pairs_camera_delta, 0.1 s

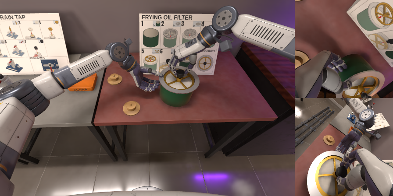R 140 -111 570, 0 62 78, -100 -5 4, 28, tips 15 26 124, 24 68 125, 6 69 125, -10 43 56, -22 42 51. L 50 -86 627, 96 24 12, 22 -50 -83, 35, tips 15 -19 125, 21 -69 125, 4 -69 125, -12 -70 122, -28 -72 109. Base. Head 0 51. Camera 529, 0 -62 -78

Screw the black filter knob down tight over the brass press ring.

R: position x=+0 y=+0 z=+2 rotation rx=+0.0 ry=+2.2 rz=+2.7 grip=-15 thumb thumb_x=+2 thumb_y=+19 thumb_z=-5 index index_x=-1 index_y=-9 index_z=-2 middle middle_x=+0 middle_y=-8 middle_z=-3 ring ring_x=+0 ring_y=+0 ring_z=+0 little little_x=+0 little_y=+0 little_z=+0 | L: position x=+1 y=+8 z=+8 rotation rx=-0.5 ry=-0.9 rz=+0.9 grip=-15 thumb thumb_x=+1 thumb_y=-29 thumb_z=-7 index index_x=+0 index_y=+0 index_z=+0 middle middle_x=+0 middle_y=+0 middle_z=+1 little little_x=+0 little_y=+0 little_z=+0 | base forward=+0 left=+0 turn_left=+0.0
